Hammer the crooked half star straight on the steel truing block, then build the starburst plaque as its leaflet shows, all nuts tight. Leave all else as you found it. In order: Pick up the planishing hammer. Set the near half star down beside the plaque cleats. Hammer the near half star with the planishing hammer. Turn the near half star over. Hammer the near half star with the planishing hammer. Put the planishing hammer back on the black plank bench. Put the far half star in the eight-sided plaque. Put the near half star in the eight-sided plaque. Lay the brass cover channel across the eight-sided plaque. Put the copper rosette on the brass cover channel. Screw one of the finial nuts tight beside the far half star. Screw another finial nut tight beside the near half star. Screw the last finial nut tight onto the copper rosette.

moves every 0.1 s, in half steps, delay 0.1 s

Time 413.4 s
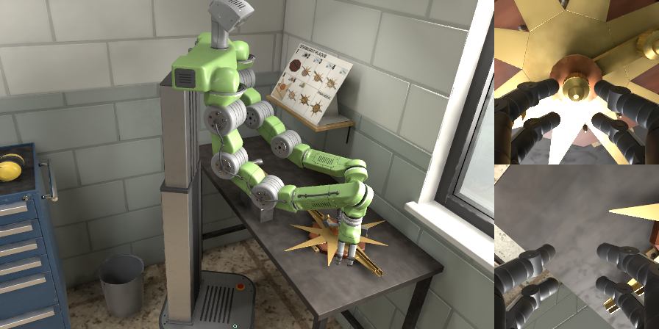C529 R592729516500600500526500597038t518473646i518527646m482527647r482474646e525687548 L606742577499600500495500600032t518524646i518476647m482476646r482524647e545677625

L488498518500380500500
L486498517502380499500
L484498513500382500500
L486500508500416500500
L493498505500462500500
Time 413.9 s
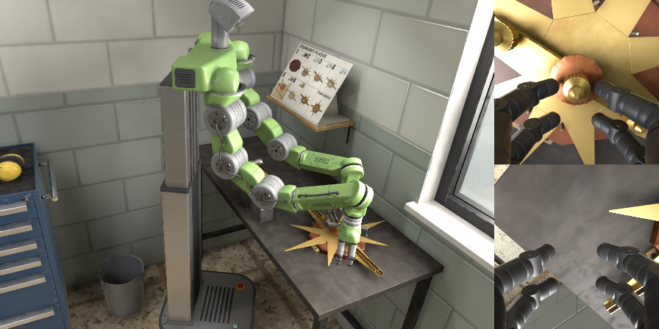C529 R592729516500600500526500597038t518473646i518527646m482527647r482474646e525687548 L603742581500600500409500543032t518524646i518476647m482476646r482524647e542683628

hold
hold
Lt500499500i500501500m500501500r500499500
Lt500494500i500507500m500506500r500495500
Lt500490500i500510500m500510500r500495500
Lt500496500i500505500m500505500r500495500
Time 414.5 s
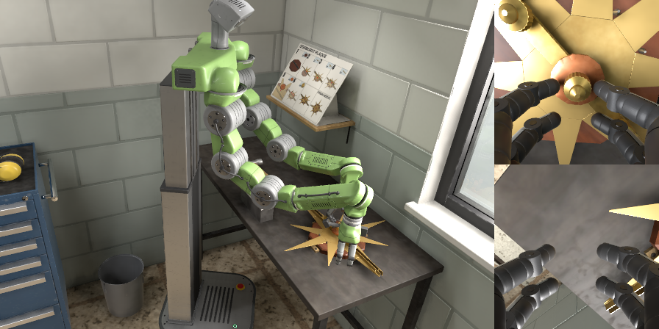C529 R592729516500600500526500597038t518473646i518527646m482527647r482474646e525687548 L603742581500600500404500527031t518523646i518476647m482477646r482523647e541683628

Lt500501500i500500499m500505500r500495500
Lt500497499i500504499m500501500r500498500
Lt500489496i500516494m500512495r500488495
Lt500481493i500526490m500522490r500479490
Lt500477490i500531485m500525487r500475487
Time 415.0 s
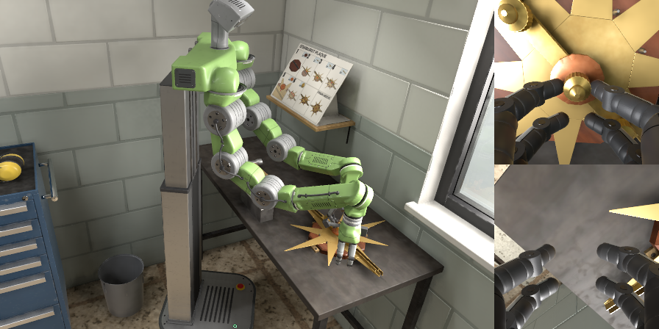C529 R592729516500600500526500597038t518473646i518527646m482527647r482474646e525687548 L603742581500600500404500527021t518518647i518481647m482487645r482514646e541683628

Lm500517491r500483491
L498498501500502500500
L502498499500534500500i500531485
L509498496500580500500
L512498493498610501500
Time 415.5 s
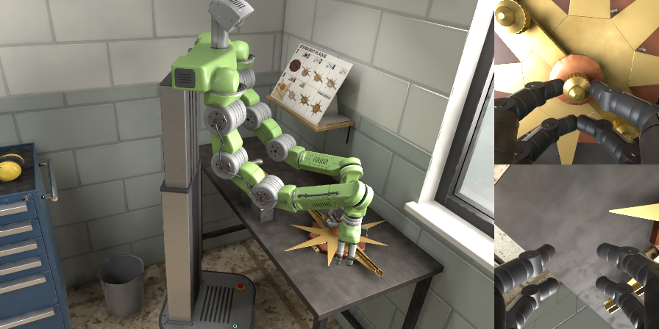C529 R592729516500600500526500597038t518473646i518527646m482527647r482474646e525687548 L603743581500600500405500530019t518517646i518482646m482496642r482506642e542683628

L511498489498618501500
L507498486499620498500
L502498484499620498500
L497498484499618498500
L496498485500620500500i500530486r500484492
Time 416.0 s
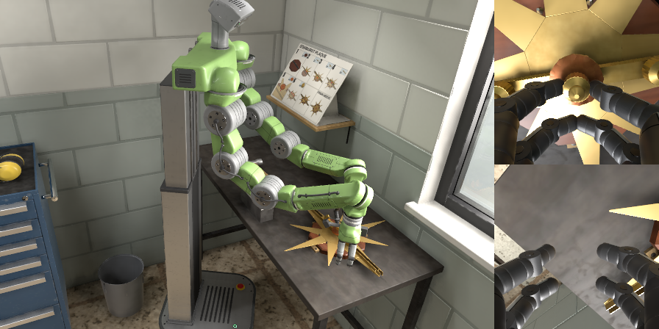C529 R592729516500600500526500597038t518473646i518527646m482527647r482474646e525687548 L606743578500600500483500599019t518517646i518482646m482496642r482506642e545678625

L491498484500620500500
L487498486498620501500
L483498490498620501500
L482498493500620500500
L479498496499620498500
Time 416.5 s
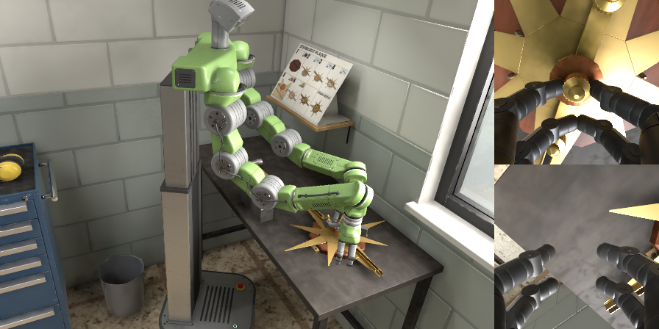C529 R592729516500600500526500597038t518473646i518527646m482527647r482474646e525687548 L604743573499600500579501561019t518517646i518482646m482496642r482506642e545675623

L478498501498618501500
L478498505498618501500t500480491i500529486m500515492r500485492
L480498509500620500500
L481498512500620500500
L483498516500620500500
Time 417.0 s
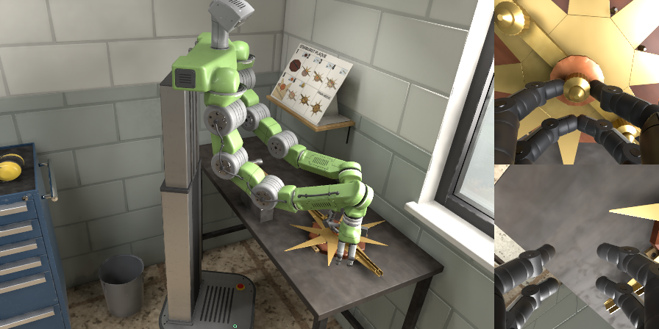C529 R592729516500600500526500597038t518473646i518527646m482527647r482474646e525687548 L600743572500600500591500459018t518517647i518483646m482495642r482506642e541677624

L486498519500620500500
L491498519500620500500
L494498522500618500500
L499498522498620501500
L502498521500618500500
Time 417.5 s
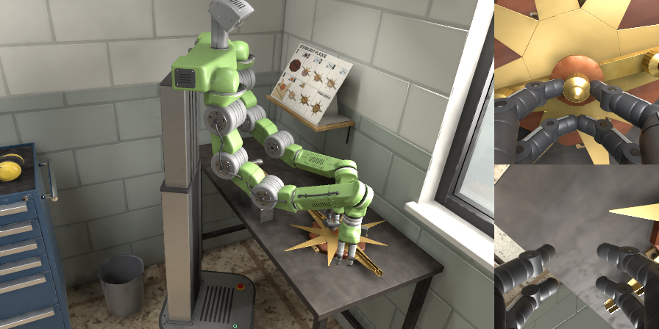C529 R592729516500600500526500597038t518473646i518527646m482527647r482474646e525687548 L597743576500600500506500400018t518517647i518483646m482495642r482506642e538679627

L506498519500618500500
L510498518500620500500
L513498514500618500500
L509498511499586498500
L504498505499540498500
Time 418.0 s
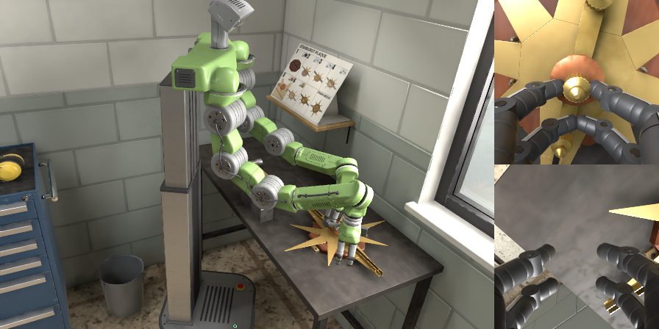C529 R592729516500600500526500597038t518473646i518527646m482527647r482474646e525687548 L599743580499600500415500447018t518517647i518483646m482495642r482506642e539676629

Le504504498
L499498503500500500500
hold
Lt500481492i500526489m500514493r500486493
Lt500491497i500512496m500506497r500494497
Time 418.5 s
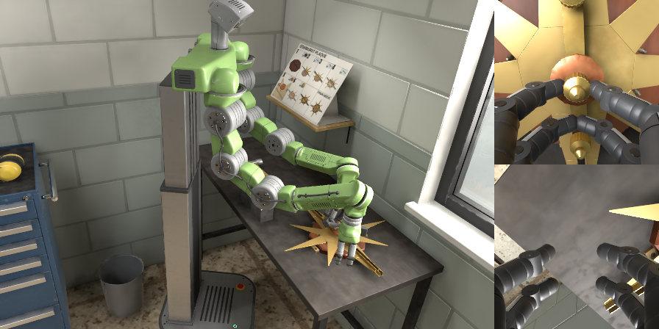C529 R592729516500600500526500597038t518473646i518527646m482527647r482474646e525688548 L600743581500600500407500463019t518517647i518483646m482495642r482506642e539677629

Lt500501500i500500501m500500499r500500501
Li500499500m500499500r500501500
Lt500501500i500498500m500499500r500501500
Lt500501499i500498499m500498500r500502499
Lt500503500i500496500m500497500r500503500
Lt500506499i500495499m500488502r500511502
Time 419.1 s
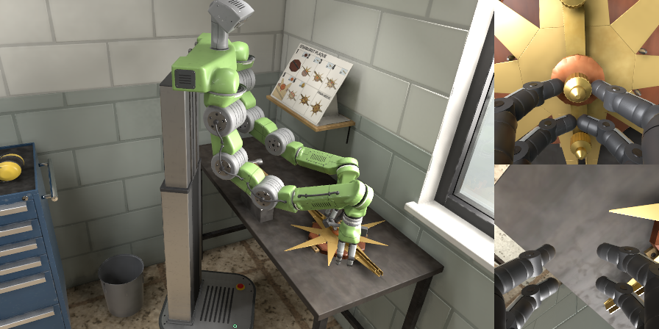C529 R592729516500600500526500597038t518473646i518527646m482527647r482474646e525688548 L600743581500600500407500463025t518520647i518480647m482493642r482509643e539677629

Lt500504500i500497500m500487503r500512503
Lt500501500m500488503r500511503
Lm500493502
Lr500504501
L496498502500498500500m500498501
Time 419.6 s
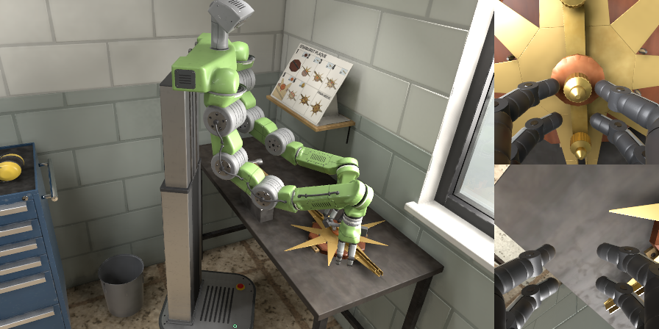C529 R592729516500600500526500597038t518473646i518527646m482527647r482474646e525688548 L600743581500600500407500462032t518524647i518476647m482478646r482522646e539677629

L493498499500466500500
L487498495500420500500
L485498491500390500500
L486498488500382500500
L492498486500380500500
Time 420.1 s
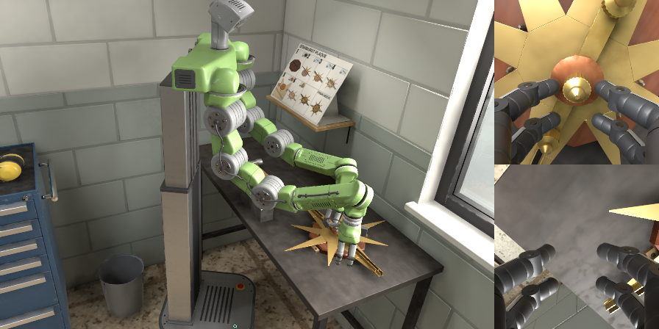C529 R592729516500600500526500597038t518473646i518527646m482527647r482474646e525688548 L598743580499600500435500424032t518524647i518476647m482476647r482524646e538678628

L494498485500380500500
L497498484500380500500
L502498484500380500500
L507498486500380500500
L510498487500380500500
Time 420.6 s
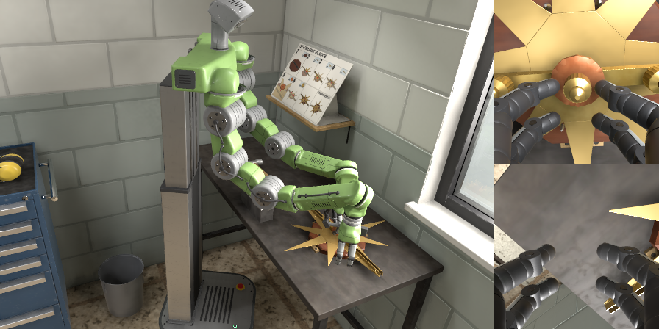C529 R592729516500600500526500597038t518473646i518527646m482527647r482474646e525688548 L598743575499600500547500412032t518524647i518476647m482476647r482524646e539679626

L511498491500382500500
L513496494500380500500
L514496498502380499500
L516498502502380499500
L516498506500380500500
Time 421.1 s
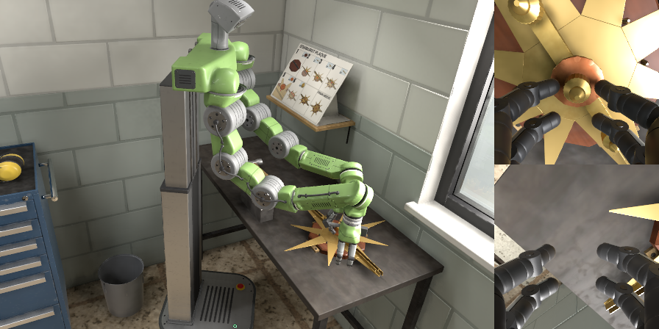C529 R592729516500600500526500597038t518473646i518527646m482527647r482474646e525688548 L602743572499600500600501499032t518524647i518476647m482476647r482524646e543677623

L515498509499380498500
L512498512499382498500
L511498515500382500500
L508498518500380500500
L504498520500380500500
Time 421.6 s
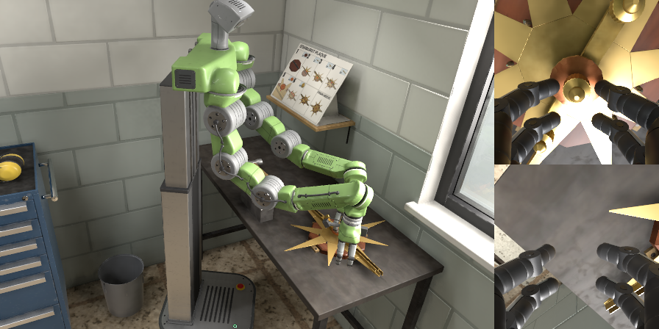C529 R592729516500600500526500597038t518473646i518527646m482527647r482474646e525688548 L606743575499600500548501588032t518524647i518476647m482476647r482524646e545676623

L500498520500380500500
L495498519500380500500
L491498519500380500500
L488498518501380502500
L486498517501382502500
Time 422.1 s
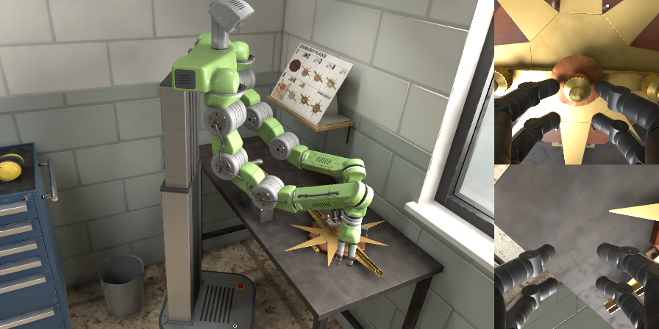C529 R592729516500600500526500597038t518473646i518527646m482527647r482474646e525688548 L605743579500600500454500589032t518524647i518476647m482476647r482524646e544680626

L484498513500384500500
L487500510500414500500
L492500506500460500500
hold
L498498501
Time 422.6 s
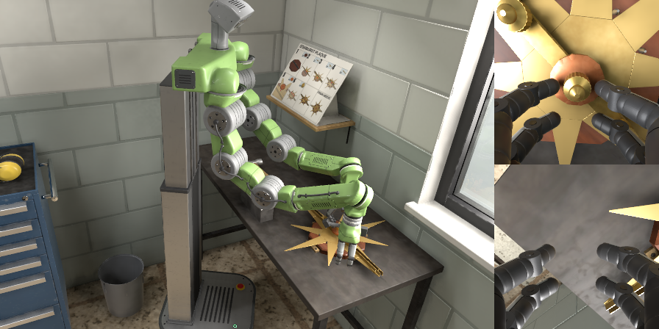C529 R592729516500600500526500597038t518473646i518527646m482527647r482474646e525688548 L603743581500600500404500527032t518524647i518476647m482476647r482524646e542684628

hold
Lt500499500i500501500m500501500r500499500
Lt500493500i500507500m500505500r500494500
L497498503t500495500i500505500r500490500
Lt500495500i500505500m500505500r500495500
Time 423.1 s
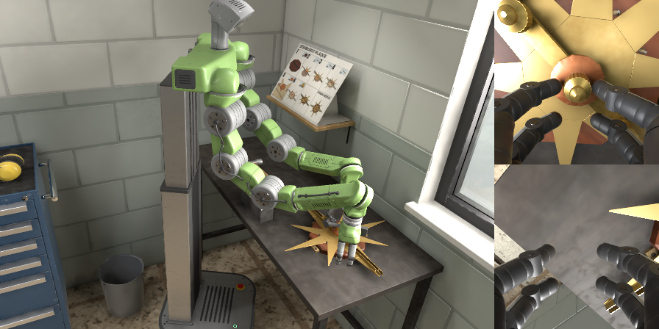C529 R592729516500600500526500597038t518473646i518527646m482527647r482474646e525688548 L603743581499600500404500528025t518520647i518479647m482479647r482521646e542684628

Lt500501500i500501500m500505500r500495500
Lt500498499i500503499r500499499
Lt500488495i500516493m500514494r500485494
Lt500479491i500529487m500525487r500474487
Lt500475488i500535481m500529483r500470483
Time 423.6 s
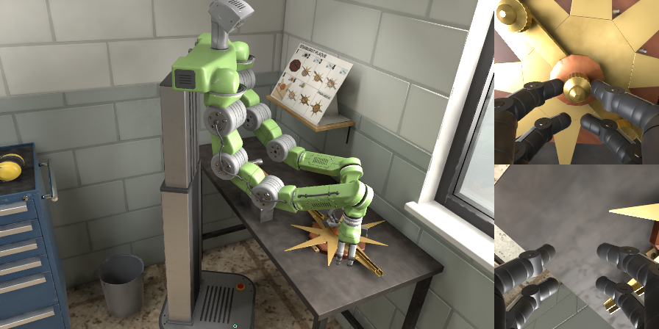C529 R592729516500600500526500597038t518473646i518527646m482527647r482474646e525688548 L603743581499600500404499528021t518518646i518482646m482491644r482508643e542684628

Li500534482m500521487r500479487
L499496503500502500500t500475488i500534482m500522487r500479487
L502496499500534500500
L509496496500580500500
L511496491497610499500
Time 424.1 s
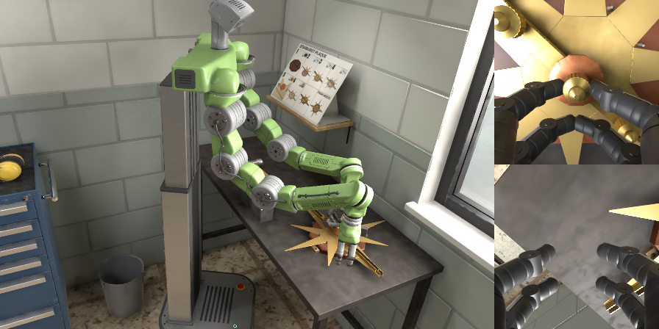C529 R592729516500600500526500597038t518473646i518527646m482527647r482474646e525688548 L603743581499600500410499543018t518516646i518482646m482494642r482504642e542683628

L511496489497618499500
L507496486499620498500
L504496483500620500500
L499496483500620500500
L496496485498620501500
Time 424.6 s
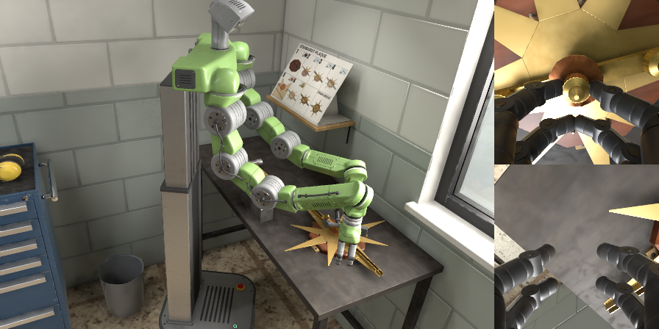C529 R592729516500600500526500597038t518473646i518527646m482527647r482474646e525688548 L606743577499600500494500600018t518517646i518482646m482494642r482504642e545678625

L491496484497620499500
L487496486497620499500
L485496489500620500500
L482496493500620500500
L479496496500618500500
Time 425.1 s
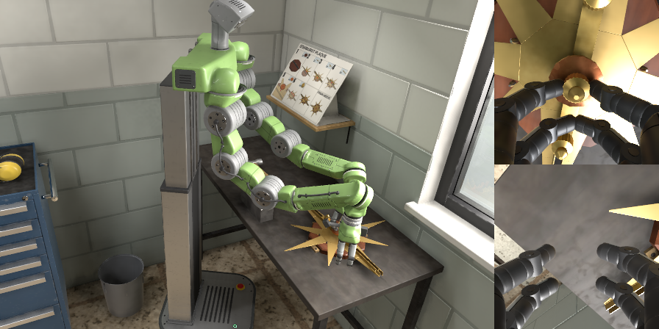C529 R592729516500600500526500597038t518473646i518527646m482527647r482474646e525688548 L604743573499600500586500551018t518516646i518482646m482494642r482504642e545676623

L478496501500620500500
L478496505500620500500
L480496509498620501500
L481496512498620501500
L483498516500618500500
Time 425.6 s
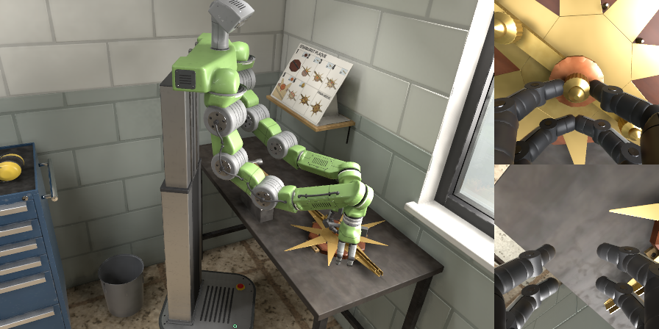C529 R592729516500600500526500597038t518473646i518527646m482527647r482474646e525688548 L599743573499600500586500448018t518517646i518483646m482494642r482504642e541678624

L486498519499620498500
L489496520500620500500
L494496522500620500500
L499498522500618500500
L502496519499606498500
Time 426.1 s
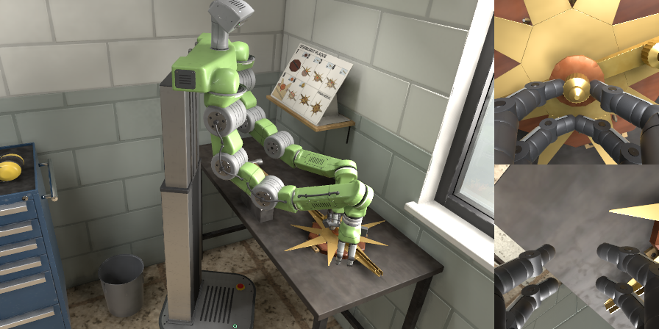C529 R592729516500600500526500597038t518473646i518527646m482527647r482474646e525688548 L597743577499600500494500400018t518517646i518483646m482494642r482504642e538679627

L503496516499588498500
L504496514500572500500
L504496509500558500500
L503496507500540500500
L502496506499526498500
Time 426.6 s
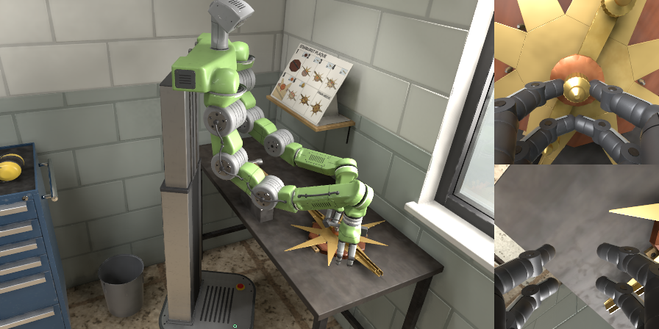C529 R592729516500600500526500597038t518473646i518527646m482527647r482474646e525688548 L598743580499600500432499427018t519516646i518483646m482494642r482504642e538678629

L500496504499518498500
L500496504500514500500
L500498504500512500500
L500498504500514500500
hold
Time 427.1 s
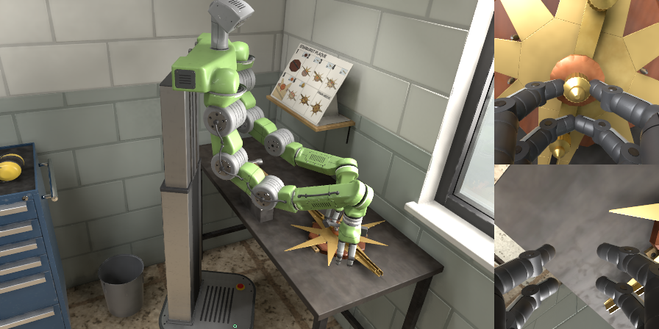C529 R592729516500600500526500597038t518473646i518527646m482527647r482474646e525688548 L599743580499600500423499437018t519517646i518483646m482494642r482504642e539677629

L496498502500494500500
L496498502
hold
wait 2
L499498503499502498500t499472485i501539477m500526483r500474483
Lt499467481i501545470m500533477r500468477
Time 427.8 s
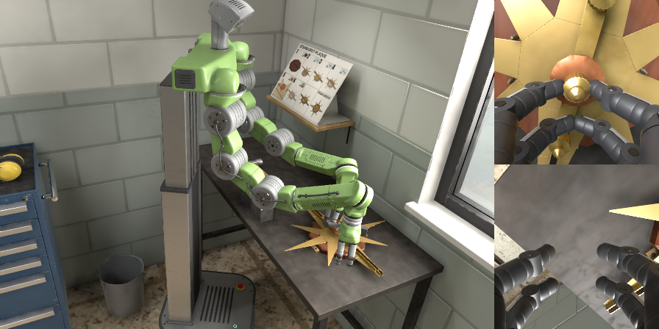C529 R592729516500600500526500597038t518473646i518527646m482527647r482474646e525688548 L599743580499600500423499436018t519516646i518483646m482494642r482504642e539677629

Lt500466480i501546468m500534475r500467475
Li501546468
L501498502499508498500i501546468
L503498501499518498500
L503496501500522500500
L504496500500522500500
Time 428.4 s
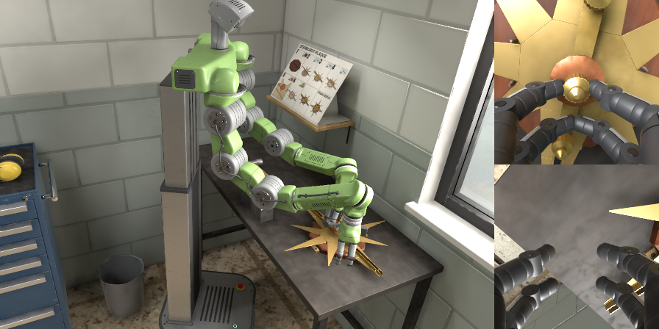C529 R592729516500600500526500597038t518473646i518527646m482527647r482474646e525688548 L599743580500600500420500440017t519516646i518483646m482494642r482503641e538678629

L504498500500522500500
L504498498499520498500i501546468
Li501546468
Lt498466480i502546468
Li502546468
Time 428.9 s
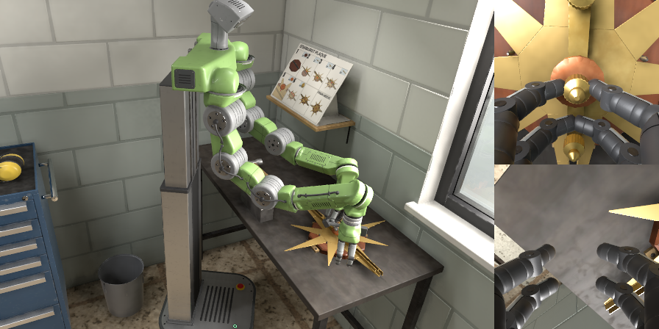C529 R592729516500600500526500597038t518473646i518527646m482527647r482474646e525688548 L600743580500600500411500454017t519516646i518483646m482494642r482503641e539677629

Lt499466480i502546468
L500496500500504500500i502546468
L501496502500510500500i502546468
L503498501500516500500i502546468
L503498501499520498500i502546468
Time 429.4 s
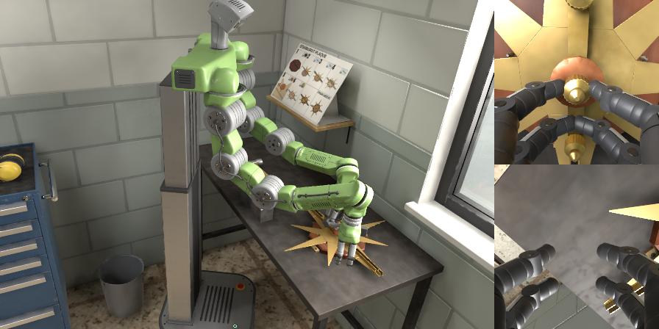C529 R592729516500600500526500597038t518473646i518527646m482527647r482474646e525688548 L600743580500600500410500456017t518516646i518483646m482494642r482503641e539676629

L503496501499520498500i502546468
L500498500500514500500i502546468
L500498500i502546468
Li502546468
Li502546468
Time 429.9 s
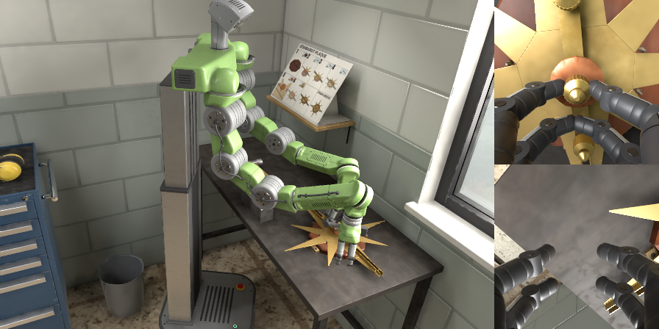C529 R592729516500600500526500597038t518473646i518527646m482527647r482474646e525688548 L600743581500600500405500467017t519516646i518483646m482494642r482503641e540676628

Lt499473486i502537479m500527483r500474483
L499498503t500490496i501514495m500510495r500490495
L498498505t500501500i500500501m500500501r500500501
Lt500501500i500499500m500499500r500501500
Lt500501499i500499499m500499499r500501499
Lt500501499i500498499m500499499r500501499
L496498502500494500500t500505500i500495500m500493501r500507501
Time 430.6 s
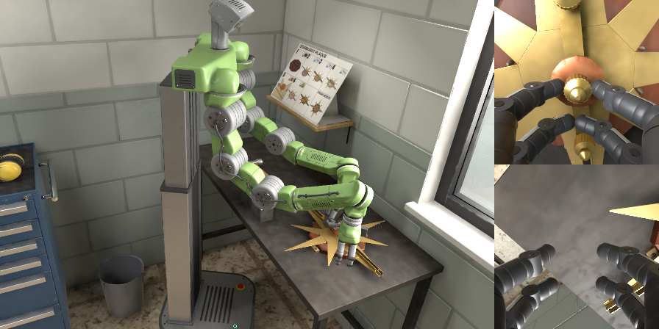C529 R592729516500600500526500597038t518473646i518527646m482527647r482474646e525688548 L600743581500600500405500468023t519519646i518481646m482492643r482506642e539676629

L491498499499462498500t499506501i500494501m500489503r500513503
L488498497499424498500t499504501i500497501m500489503r500514504
L486498493500398500500t500500501m500491503r500511503
L486496488498386501500t500499500
L489498485498380501500m500497501r500503501
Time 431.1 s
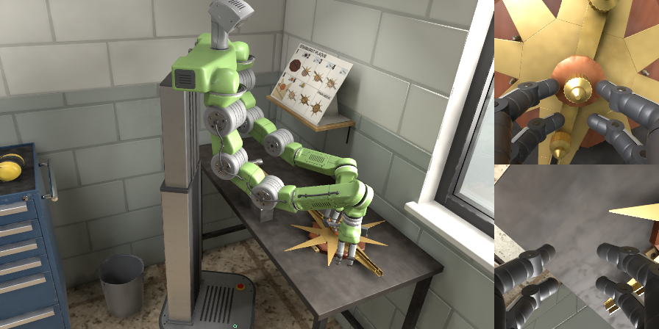C529 R592729516500600500526500597038t518473646i518527646m482527647r482474646e525688548 L599743580500600500430500429033t518525647i518476647m482480646r482520646e538678629

L491500484500378500500r500502500
L497498484500378500500m500499500
L500498485500386500500r500501500
L501498491500426500500m500499500
L497498499500470500500
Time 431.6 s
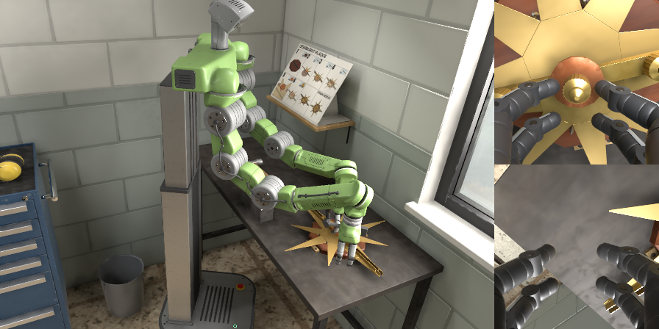C529 R592729516500600500526500597038t518473646i518527646m482527647r482474646e525688548 L597743576500600500520500402032t518524646i518476647m482477647r482523646e539679626

hold
hold
Lt500498500i500503500m500503500r500498500
Lt500495500i500505500m500505500r500495500
Li500505500m500505500
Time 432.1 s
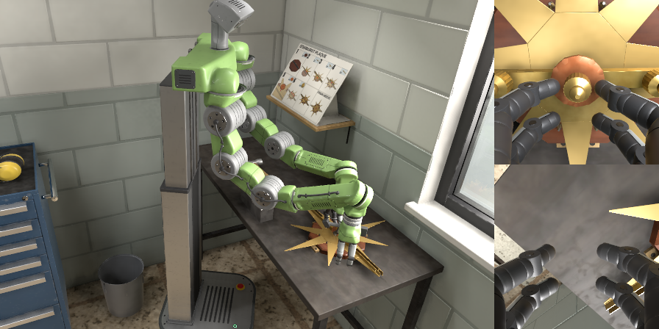C529 R592729516500600500526500597038t518473646i518527646m482527647r482474646e525688548 L597743575500600500541500409031t518523646i518477647m482477647r482523646e539679626

Lt500495500i500505500m500505500r500495500
Lt500495500i500505500m500505500r500495500
Lt500501500i500501500m500505500
Lt500501500m500505500r500495500
Lm500505500r500495500
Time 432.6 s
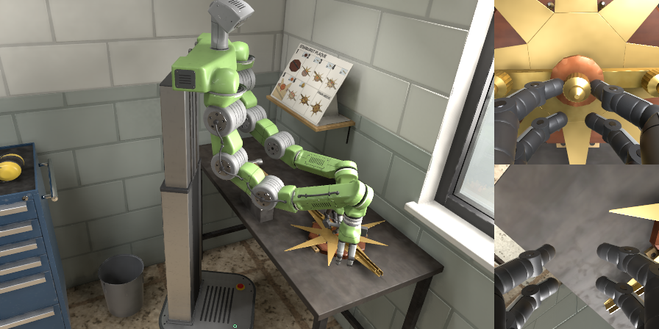C529 R592729516500600500526500597038t518473646i518527646m482527647r482474646e525688548 L597743575500600500541500409021t518518647i518481647m482484647r482517646e539679626

Lm500504500r500495500
Lt500492497i500512496m500509496r500492496
Lt500478491i500531485m500527485r500474486
Lt500468482i500545470m500539471r500462472
Lt500466480i500547466m500537470r500463471
